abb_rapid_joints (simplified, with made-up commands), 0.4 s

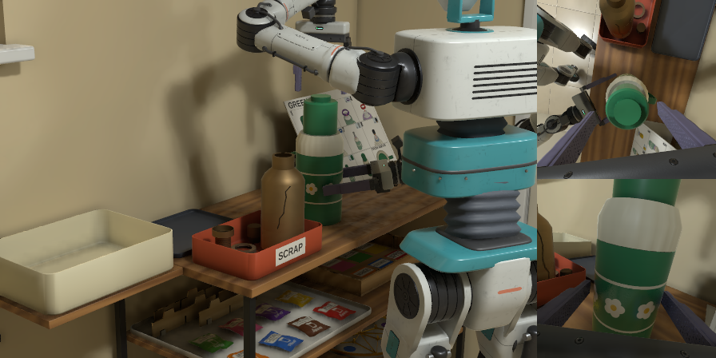R joints 42 27 -87 96 -61 -11 -71, 451 136 101, 44 88 -18, 89 -45 0, 128. L joints 107 34 -82 92 105 -106 -162, 460 156 352, 0 0 -100, 68 73 0, 110. Torso joints 398. Base. Camera -1477 1136 725, 88 -38 -27, -40 -92 0
T_ROB_R: MoveAbsJ [42.2,26.9,-87.4,96.0,-61.5,-10.6,-71.5], v10, fine, tool0;
T_ROB_R: g_MoveTo 128.0;
T_ROB_L: MoveAbsJ [106.5,34.0,-82.0,92.2,104.9,-106.5,-161.7], v10, fine, tool0;
T_ROB_L: g_MoveTo 109.6;
Set_torso [397.6];
Set_base [0.0,0.0,0.0];

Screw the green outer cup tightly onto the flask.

T_ROB_R: MoveAbsJ [38.7,38.2,-85.2,107.1,-64.4,-9.7,-70.7], v200, fine, tool0;
T_ROB_L: MoveAbsJ [114.5,31.7,-84.8,86.0,110.6,-109.1,-164.3], v150, fine, tool0;
Set_torso [395.9];
Set_base [0.0,0.1,0.0];
